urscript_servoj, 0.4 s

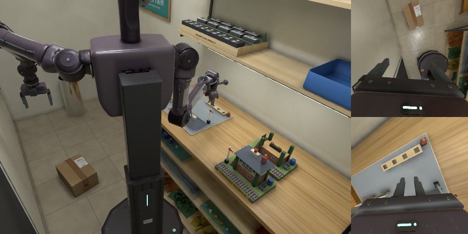R joints -5 -5 48 111 11 -88 35, 325 -531 113, 18 -22 -96, -98 4 -20, 24. L joints -48 121 12 95 -48 17 118, 436 462 173, 0 0 -100, 0 -100 0, 110. Torso joints 860. Base. Camera -838 134 941, 76 -28 -59, -31 -95 5
servoj([-0.0825, -0.0804, 0.8310, 1.9451, 0.1961, -1.5386, 0.6080]) # right
rq_move(199) # right
servoj([-0.8433, 2.1135, 0.2136, 1.6639, -0.8405, 0.2898, 2.0677]) # left
rq_move(0) # left
set_torso([0.860])
set_base([0.000, 0.000, 0.0000])

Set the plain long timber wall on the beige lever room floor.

servoj([-0.0035, 0.0191, 0.6292, 1.8111, 0.3841, -1.5645, 0.9193]) # right
servoj([-0.8423, 2.1128, 0.2131, 1.6648, -0.8408, 0.2892, 2.0676]) # left
set_base([0.000, 0.000, -0.0001])
